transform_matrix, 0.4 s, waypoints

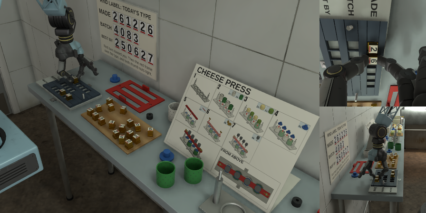R 593 430 49, 5 0 -100, 100 -3 5, 12, tips 0 -19 175, 30 106 171, 0 17 178, -30 94 177. Camera -25 -728 735, 59 58 -56, 71 -71 1
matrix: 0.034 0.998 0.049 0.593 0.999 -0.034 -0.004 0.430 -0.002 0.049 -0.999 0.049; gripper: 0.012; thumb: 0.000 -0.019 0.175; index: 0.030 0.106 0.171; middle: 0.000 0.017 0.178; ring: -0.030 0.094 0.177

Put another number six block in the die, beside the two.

matrix: 0.034 0.998 0.050 0.593 0.999 -0.034 -0.003 0.430 -0.001 0.050 -0.999 0.046; gripper: 0.000; thumb: 0.000 -0.014 0.173; index: 0.030 0.107 0.171; middle: 0.000 0.008 0.175
